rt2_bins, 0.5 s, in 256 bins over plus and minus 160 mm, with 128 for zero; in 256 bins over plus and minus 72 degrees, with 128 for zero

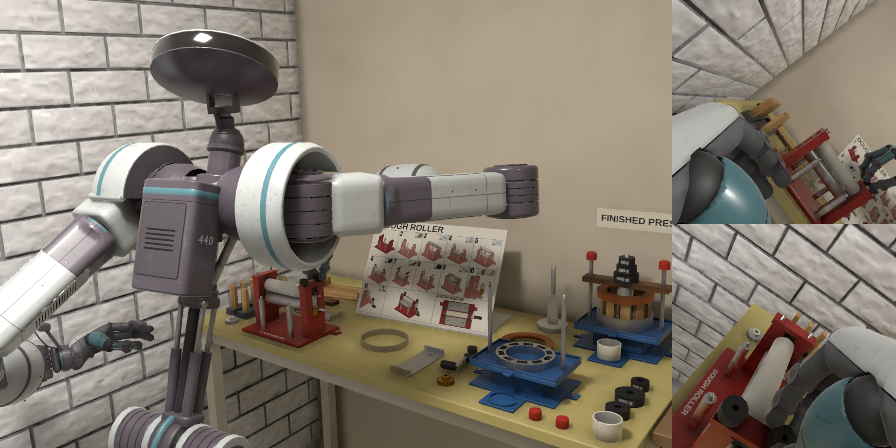R 516 74 180, 1 -1 -100, 18 98 -1, 13, tips 22 42 153, 34 75 154, 9 77 155. L 136 370 82, 46 -89 -4, -89 -46 -3, 60, tips 21 -18 153, 30 -98 155, 6 -98 154. Base. Camera -933 -864 675, 84 50 -20, 51 -86 -5

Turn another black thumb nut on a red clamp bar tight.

0 128 129 129 129 128 102 255 129 134 125 128 124 127 128 126 127 128 128 128 128 128 128 127 128 128 128 128 128 128 128 128 128 128 128 128
